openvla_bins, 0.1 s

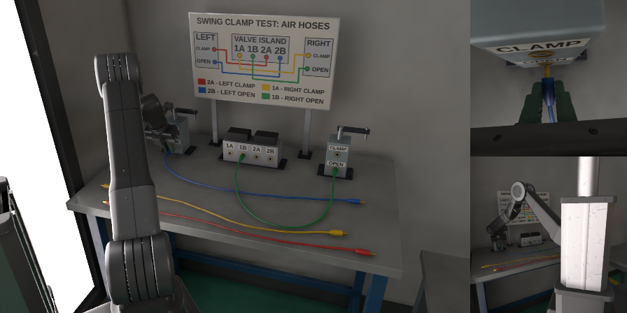R -244 -27 1415, 15 59 79, 95 13 -28, 15. Base. Camera 1562, -2 -87 -49

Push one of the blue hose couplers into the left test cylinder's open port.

129 127 130 128 128 128 1 128 128 128
